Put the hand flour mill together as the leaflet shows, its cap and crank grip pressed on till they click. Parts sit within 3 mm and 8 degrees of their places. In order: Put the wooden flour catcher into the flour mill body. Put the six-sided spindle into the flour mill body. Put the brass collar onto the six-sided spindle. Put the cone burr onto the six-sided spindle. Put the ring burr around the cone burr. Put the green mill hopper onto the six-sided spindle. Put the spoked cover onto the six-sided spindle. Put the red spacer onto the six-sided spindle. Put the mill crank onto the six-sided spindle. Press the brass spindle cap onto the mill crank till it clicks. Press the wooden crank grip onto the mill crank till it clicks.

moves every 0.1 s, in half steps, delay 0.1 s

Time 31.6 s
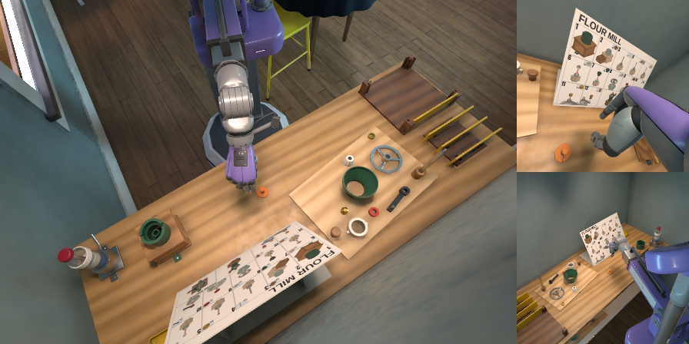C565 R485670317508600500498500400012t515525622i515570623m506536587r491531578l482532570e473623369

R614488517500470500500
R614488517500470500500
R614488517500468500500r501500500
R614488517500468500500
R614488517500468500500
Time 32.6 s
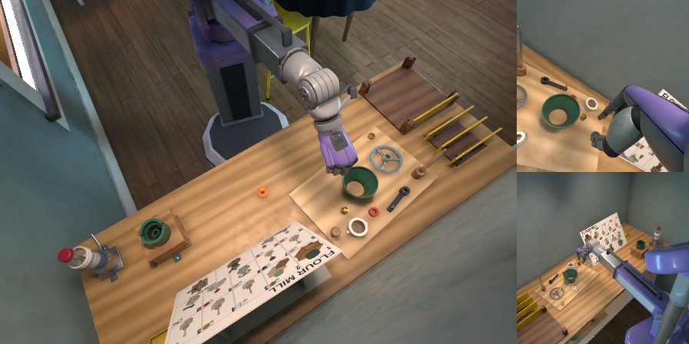C565 R540665325504600502546500411013t515525621i515570623m506536587r492532579l482532571e508619369

R614488517500468500500
R612488518500470500500
R615488519498470501500
R615486519498470499500
R614486517498468499500
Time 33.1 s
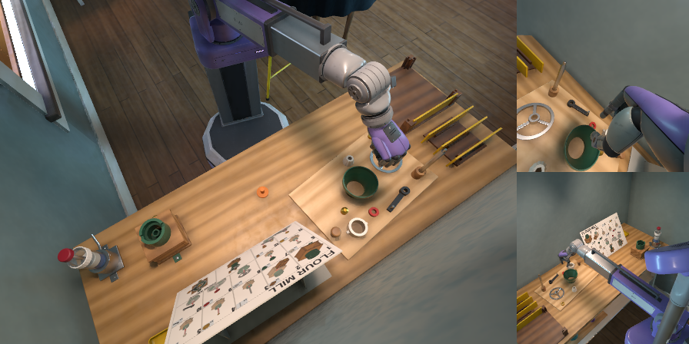C565 R569662329501600502568501427013t515525621i515570623m506536587r492532579l482532571e530616366

R612486518498468499500
R614488517498468501500
R612488518498470501500
R608492517499470498500
R599500515499472498500
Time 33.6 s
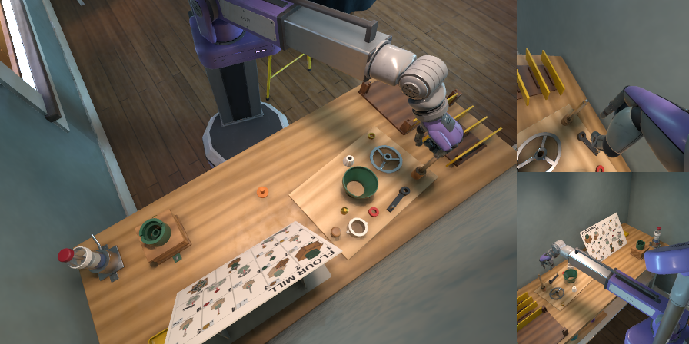C565 R598660334499600500585501448013t515525621i515570623m506536587r492532579l482532571e553613363

R573514512499480498500
R539528506500490500500
R509528504
R498514501499500498500
hold
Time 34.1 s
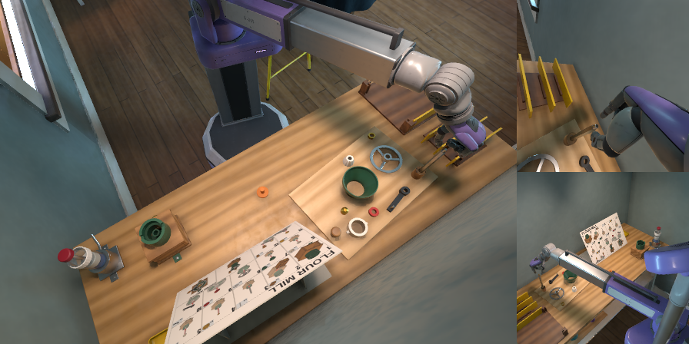C565 R611664336499600501591501459013t515525621i515570623m506536587r492532579l482532571e567617361

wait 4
R496496501
R494496502
hold
hold
hold
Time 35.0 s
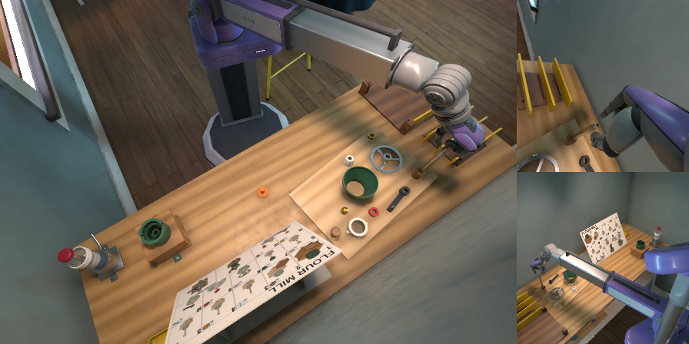C565 R611665335500600500591500459013t515525621i515570623m506536587r492532579l482532571e566617361

R498510501
R498522501
R498532501
R499532502
R499530502
R497526503
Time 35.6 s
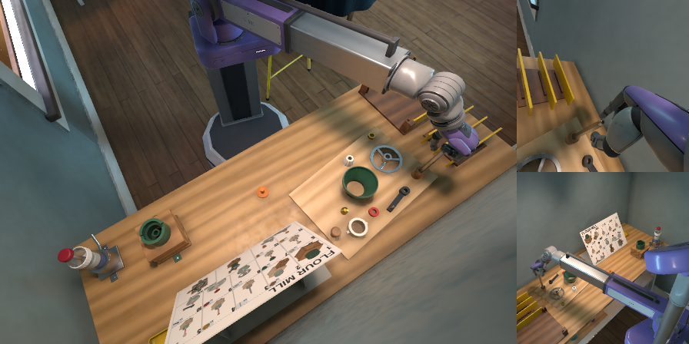C565 R611671335500600500591500459013t515525621i515570623m506536587r492532579l482532571e566624361

R496516501
hold
hold
hold
Rt500502500i501494499
Rt500504500i501492499
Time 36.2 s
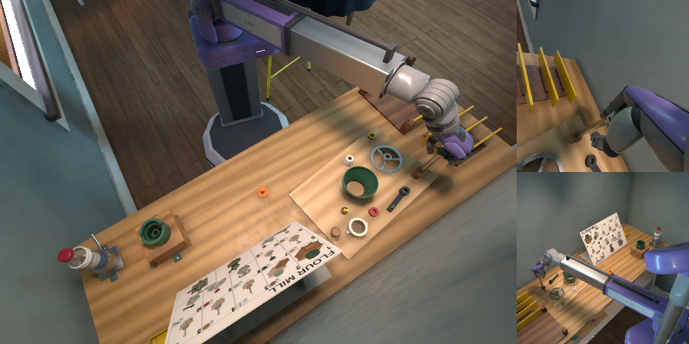C565 R611674335500600500591500459012t515526621i515569623m506536587r492532579l482532571e566626361

Ri501494499
Rt500503500i500499500
Rt500503500
Rt500503500
Rt500503500
Rt500504500i500499500
hold
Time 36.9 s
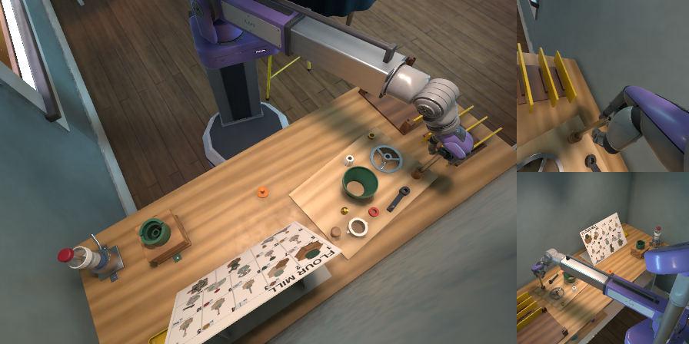C565 R611674335500600500591500459003t515532622i516564622m506536587r492532579l482532571e566626361

Rt500504501
Ri500496499
Rt500503500i501495499
Rt499505500
Rt500503499i500504501
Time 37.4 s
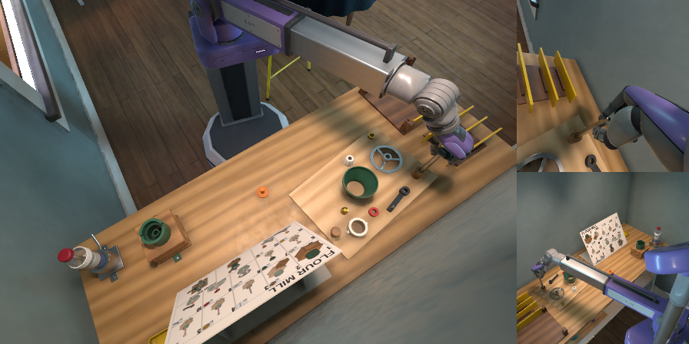C565 R611674335500600500591500459000t516536622i516561622m506536587r492532579l482532571e566626361

Rt501509496i500498499m500499497r500499497l500500498
Rt502514493i501489497m500498496r500499496l501499496
Rt502514494i502484496m500498496l502499496
Rm500498496r500499496l502499496
Rt501512495i502486496m500498496r500499496l502500496
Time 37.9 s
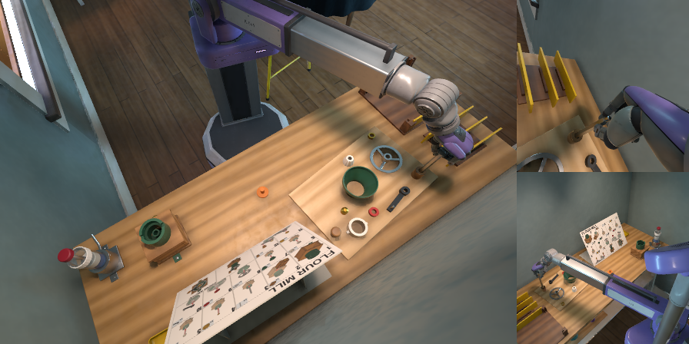C565 R611675335500600500591500459000t516540621i516562622m506535584r492531576l483531567e566626361

Rt501516494i503484495m500498496r500499496l501499496
Rm501499496r500499496l501499496
R498494501m501499496r500499496l500499496
R498478501m501499496r500499496
R499460502m500499496r500499496l500500498
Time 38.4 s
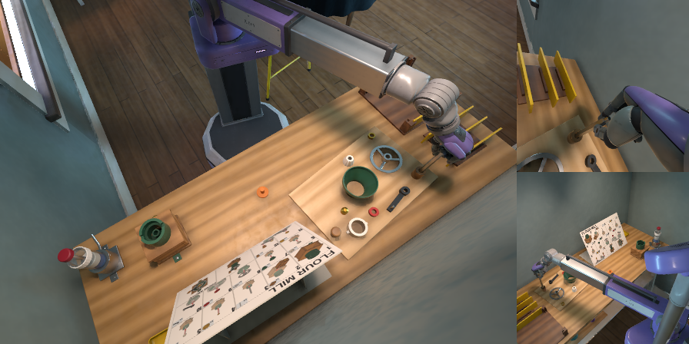C565 R611674335500600500591500459000t516539622i517561622m507534580r492529570l484530561e566626361

R497440503m500499496r500499496l500501498
R496430501m500499496r500500496
R494416500m500499496l500501499
R483414498m500499496r500500497
R448428491500508500500
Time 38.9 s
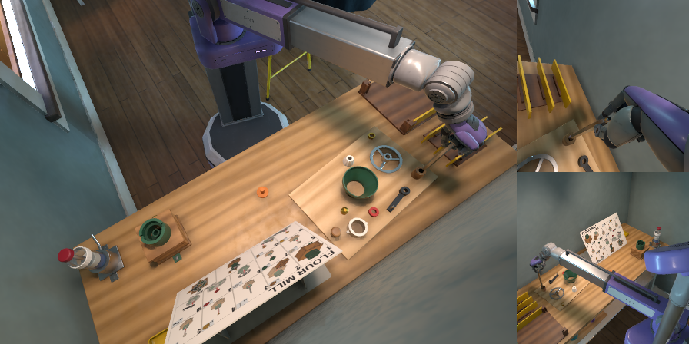C565 R610658335500600500591500459000t515540622i517561622m507532574r492529566l483531557e565610361

R412452480500514500500t502516494m500500497r500500497
R388472474500518500500
R381480471500520500500
R379486474500520500500
R379488474500520500500
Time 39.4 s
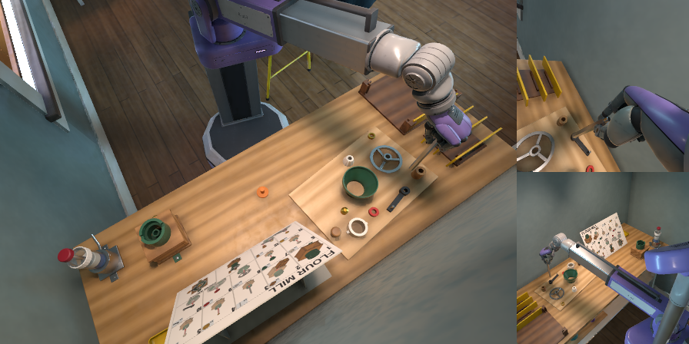C565 R587649330501600500585500447000t515540622i517561622m507532571r492528564l483531557e543604360

R379486474501520502500
R381486471501520502500
R379486472501520502500
R379488472500520500500
R379486472500518500500
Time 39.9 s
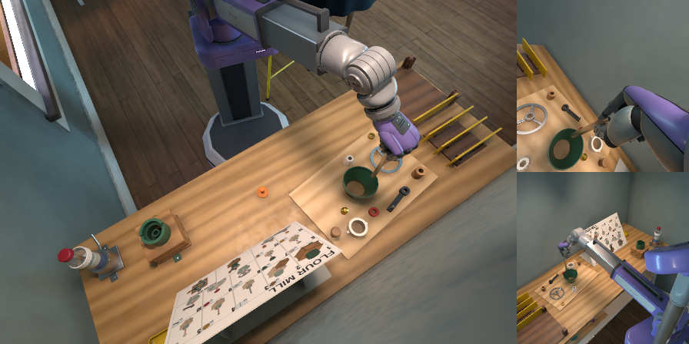C565 R561647323500600500575500434000t515540622i517561622m507532571r492528564l483531557e524603359

R381486471501518502500t503516493m500500499l501500500
R381486473499520502500
R381486473499520502500
R379486472500520500500
R379486472500520500500
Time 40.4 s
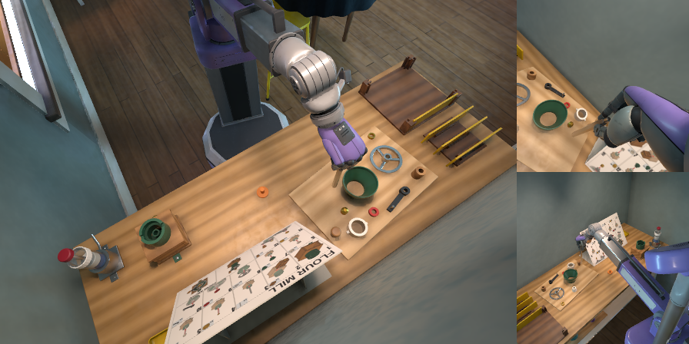C565 R531644316500600500564500423000t516540622i517561622m507532570r493528564l483531556e501601358

R379486472501520502500
R379486474501520502500
R381486473501520502500
R381486473498520501500
R379486472498520501500
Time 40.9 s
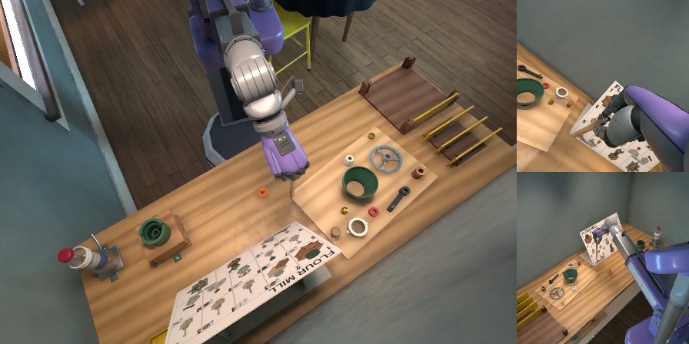C565 R502641309500600501549500413000t516540622i517561622m507532570r493528564l483531556e479599355

R379488472500520500500
R379488472501520502500
R381486471501520502500
R381486471501520502500
R381486473500520500500
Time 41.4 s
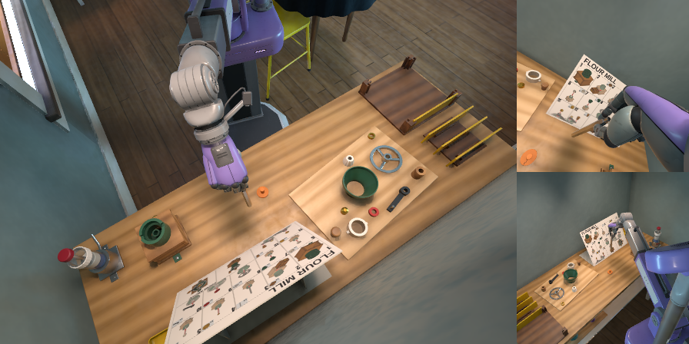C565 R472639302501600500534500406000t516540622i517561622m507532570r493528564l483531556e457596351

R381486473498520501500
R381486473499520502500t504516493
R381486473499520502500
R381486471501520502500
R381486473500520500500
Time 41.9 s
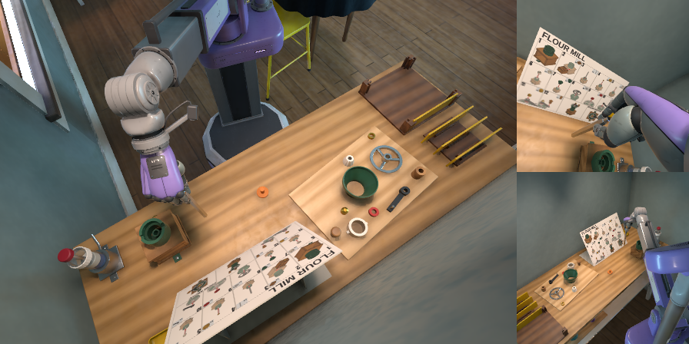C565 R442636295500600500517500401000t517540622i517561622m507532570r493528564l483531556e436594345

R381488473500520500500
R386492474499520502500
R394498476499518502500
R421518482499514502500t501515493
R447538489
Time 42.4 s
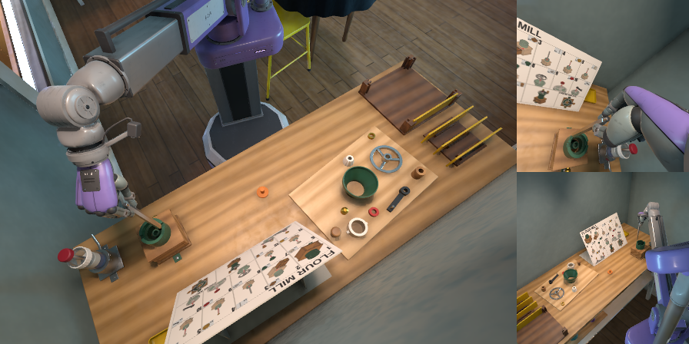C565 R413634288501600500500500400000t518540622i517561622m507532570r493528564l483531556e415592339

R474548496500504500500
R492544500500502500500
R501540502
R501532502
R501518502
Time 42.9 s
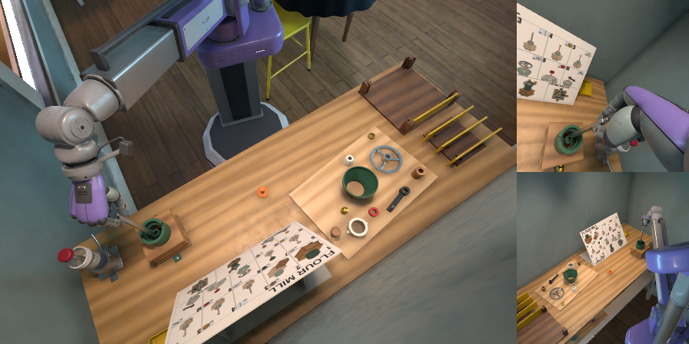C565 R406645286500600501496501400000t517539622i517561622m507532570r493528564l483531556e410601337

R501506502
hold
hold
hold
hold
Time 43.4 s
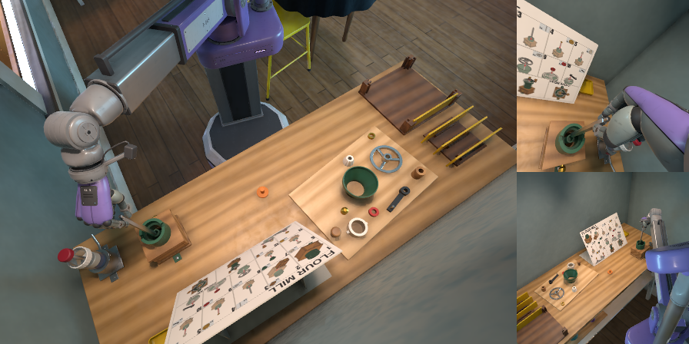C565 R406648286500600500496500400000t517539622i517561622m507532570r493528564l483531556e410603337

R501496504
R503496503
hold
hold
hold
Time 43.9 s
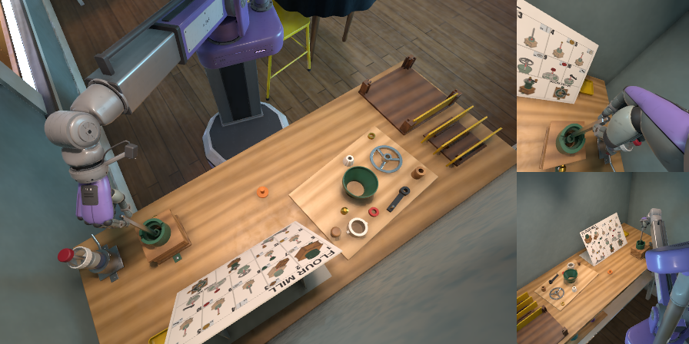C565 R406648286500600500496500400000t517539622i517561622m507532570r493528564l483531556e410603338

R499498504500498500500
R496500507500494500500
R492500510498490501500
R492502508498492501500
R495504505500496500500
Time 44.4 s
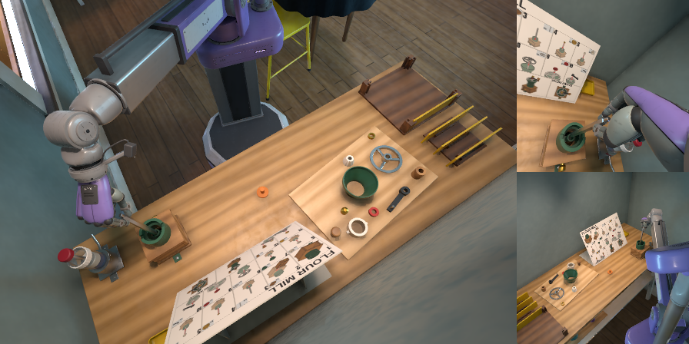C565 R406648287500600500501500400000t517539622i517561622m507532570r493528564l483531556e409604339

R499508502
R501508502t500515494
R501506502
R501504504
R501504504
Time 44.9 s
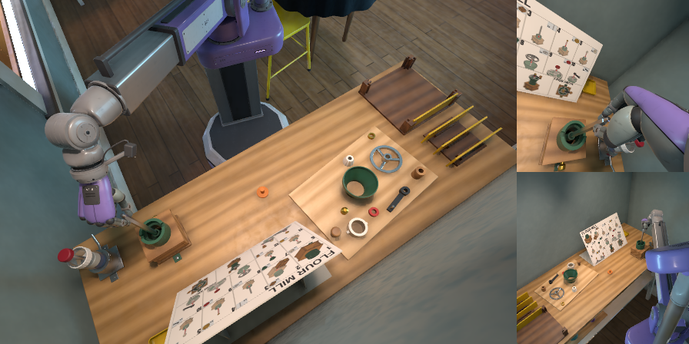C565 R405651287500600500502500400000t516539622i517561622m507532570r493528564l483531556e408606339

hold
R499502502
R499502502
R499504502
R500504500
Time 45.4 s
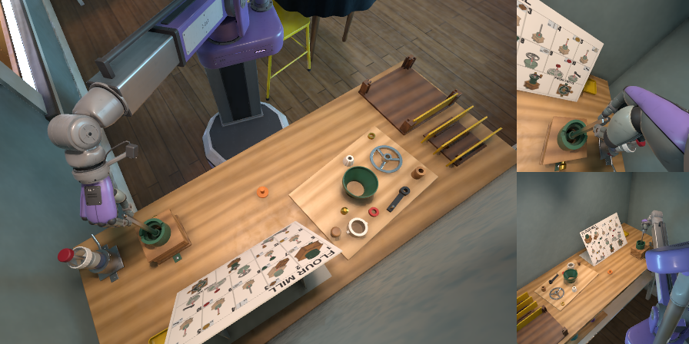C565 R405652288500600500502500400000t516539622i517561622m507532570r493528564l483531556e408607339

R502506499
R502508499
R502508499
R502508499
R503506497
